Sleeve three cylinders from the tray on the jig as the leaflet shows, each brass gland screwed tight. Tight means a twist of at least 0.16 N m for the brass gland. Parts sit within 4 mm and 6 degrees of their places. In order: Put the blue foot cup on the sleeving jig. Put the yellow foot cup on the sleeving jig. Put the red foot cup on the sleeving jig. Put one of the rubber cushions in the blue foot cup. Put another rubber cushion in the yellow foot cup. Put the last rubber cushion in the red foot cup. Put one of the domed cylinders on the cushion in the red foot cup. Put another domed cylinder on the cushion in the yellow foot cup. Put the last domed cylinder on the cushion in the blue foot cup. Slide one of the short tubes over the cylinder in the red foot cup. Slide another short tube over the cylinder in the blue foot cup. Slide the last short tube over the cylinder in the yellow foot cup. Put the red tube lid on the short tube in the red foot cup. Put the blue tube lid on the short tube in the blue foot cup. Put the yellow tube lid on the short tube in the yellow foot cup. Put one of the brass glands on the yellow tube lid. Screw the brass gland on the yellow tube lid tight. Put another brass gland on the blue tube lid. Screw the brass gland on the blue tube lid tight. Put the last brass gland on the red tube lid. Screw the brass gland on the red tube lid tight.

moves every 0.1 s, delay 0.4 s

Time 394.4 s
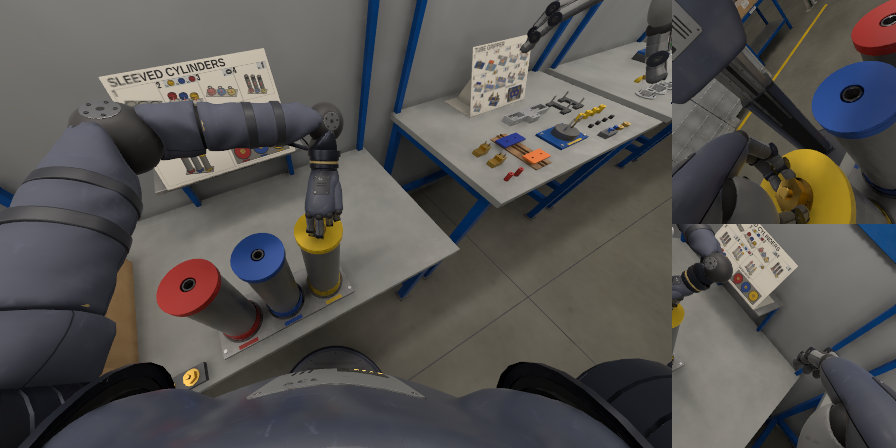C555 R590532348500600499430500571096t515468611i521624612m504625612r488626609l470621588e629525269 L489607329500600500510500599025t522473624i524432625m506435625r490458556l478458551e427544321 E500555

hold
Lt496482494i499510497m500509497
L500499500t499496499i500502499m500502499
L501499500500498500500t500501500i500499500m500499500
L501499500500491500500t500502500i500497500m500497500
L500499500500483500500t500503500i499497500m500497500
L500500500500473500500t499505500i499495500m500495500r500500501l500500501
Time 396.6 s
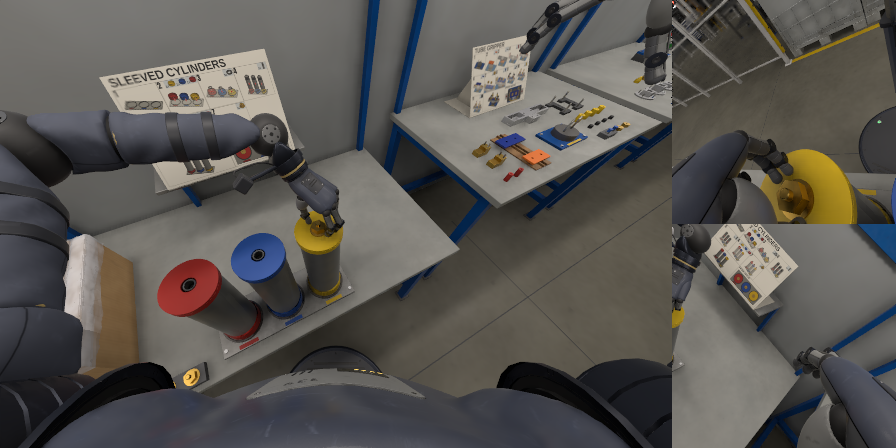C555 R590533348500600499430501571096t515468611i521624612m504625612r488626609l470621588e630525269 L490607329500600500412500548042t515482624i524424625m507425625r490460566l479460559e401542310 E500555

L501500498500482499500t503490497i499501498m499499498r500500498l501499498
L501500499t505479493i499506497m499506496r500500497
Lt504473491i499511497m499511496l501500497
Lt503475492r500500497l501500497
Lt503474492i498514497m500513496r500500497
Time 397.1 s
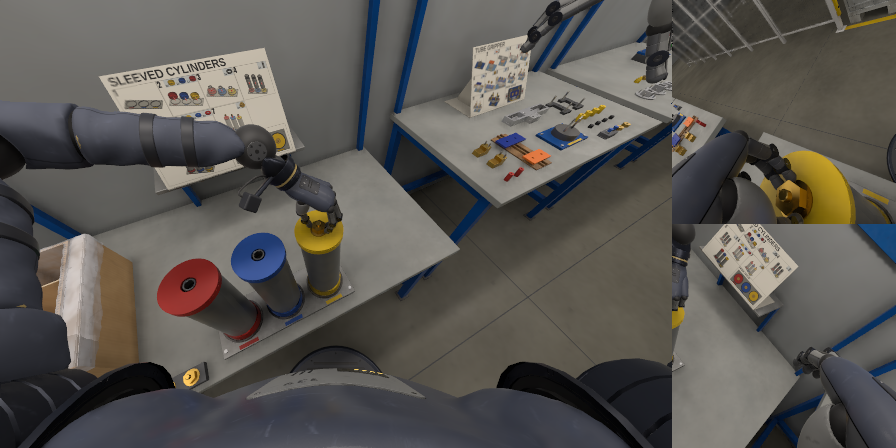C555 R590532348500600499430500571096t515468611i521624612m504625612r488626609l470621588e630525269 L490607328500600500400500504030t513477625i524432626m507432625r490460566l478461560e396533305 E500555

L501499499t503473491i498514496r500500497l500500498
Li498513496r500500497l500500498
Ll500500498
L500500499500506500500r500499497l500499498
L500500499500513500500
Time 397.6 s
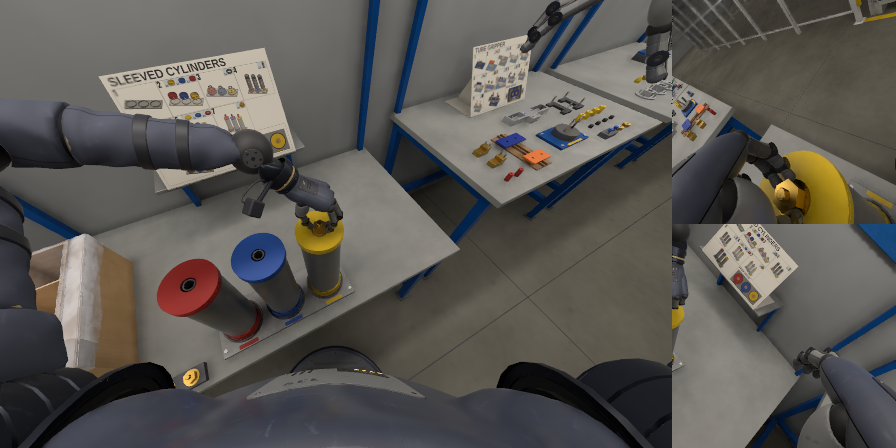C555 R590532348500600499430501571096t515468611i521624612m504625612r488626609l470621588e630525269 L490607328500600500400500501026t514474624i524434625m506433624r490460562l479460556e396533305 E500555

L500500500500519500500e505512506
L500500500500525500500r500499498l500499498
L500500499500528501500
L500500499500528500500t497473490m500510496
L500500499500523500500t494473490r499499499
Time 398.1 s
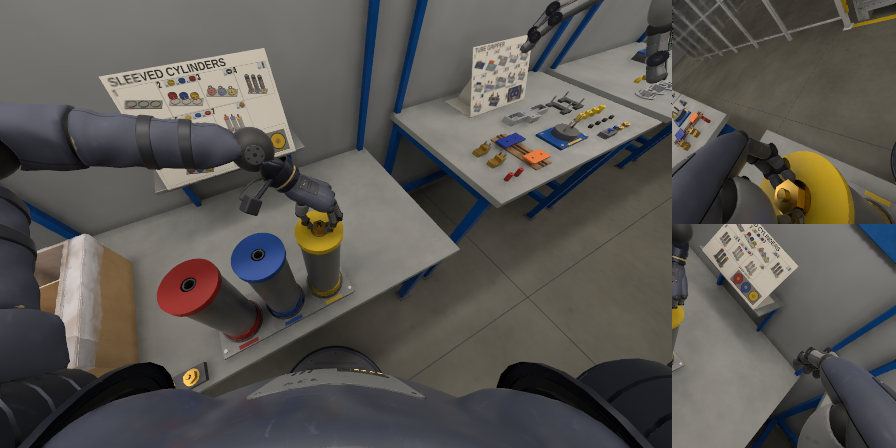C555 R590532348500600499430501571096t515468611i521624612m504625612r488626609l470621588e630525269 L490607328500600500401500511026t516475624i523434625m506433624r490459558l479460553e396535306 E500555

L499500498500516500500t490473491i499514496l500499500e512501507
L499500498500509500500
Lt489474491r500499500
hold
hold
